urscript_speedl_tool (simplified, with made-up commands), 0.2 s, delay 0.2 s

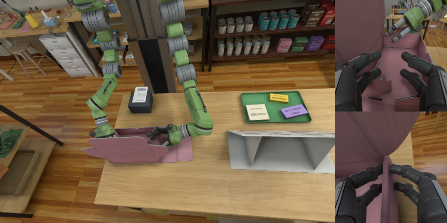R -393 776 293, 14 62 -77, -97 23 1, 4, tips 18 -16 142, 18 4 139, -18 11 141, -18 -10 141. L -179 740 328, -96 24 -14, -13 4 99, 35, tips 18 25 147, 18 -26 146, -18 -27 147, -18 26 146. Base. Camera 829, -12 83 55, 99 14 0

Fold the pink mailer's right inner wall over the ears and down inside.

right: speedl(in_tool([-0.037, -0.008, 0.027, -0.43, -0.01, -0.47]), a=5)
right: rq_move(250)
right: set_thumb([0.000, -0.013, 0.004])
right: set_index([0.000, 0.005, 0.005])
right: set_middle([0.000, 0.018, 0.007])
right: set_ring([0.000, -0.013, 0.002])
left: speedl(in_tool([0.001, 0.000, 0.003, 0.00, 0.00, 0.00]), a=5)
left: rq_move(183)
left: set_thumb([0.000, 0.000, 0.000])
left: set_index([0.000, 0.000, 0.000])
left: set_middle([0.000, 0.000, 0.000])
left: set_ring([0.000, 0.000, 0.000])
set_base([0.000, -0.001, 0.00])
